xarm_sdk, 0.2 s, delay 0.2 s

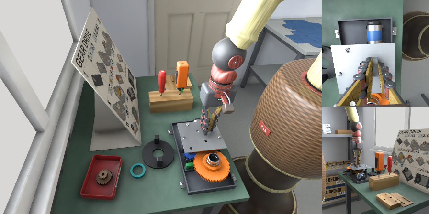R 432 -9 105, 1 0 -100, -100 4 -1, 11. Base. Camera 685 394 617, -15 -71 -69, -98 19 2
arm.set_servo_cartesian([432.0, -9.3, 105.1, -179.7, 0.0, -92.6])
arm.set_gripper_position(72)
base.move(0.0, 0.0, 0.0)

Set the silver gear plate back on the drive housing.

arm.set_servo_cartesian([431.7, -8.8, 98.7, -179.7, 0.0, -92.1])
arm.set_gripper_position(3)
